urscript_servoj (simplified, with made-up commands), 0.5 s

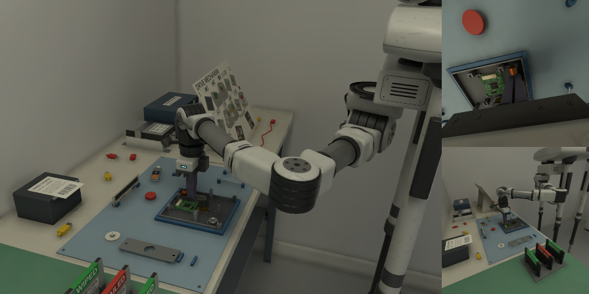R joints -80 88 87 113 91 95 139, 656 185 21, 0 1 -100, 14 -99 -1, 2. Torso joints 605. Base. Camera 192 977 584, 39 -82 -42, -90 -44 3
servoj([-1.3993, 1.5302, 1.5101, 1.9763, 1.5944, 1.6494, 2.4218])
rq_move(250)
set_torso([0.605])
set_base([0.000, 0.000, 0.0000])

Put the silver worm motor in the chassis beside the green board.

servoj([-1.3997, 1.5291, 1.5120, 1.9764, 1.5958, 1.6480, 2.4220])
rq_move(214)
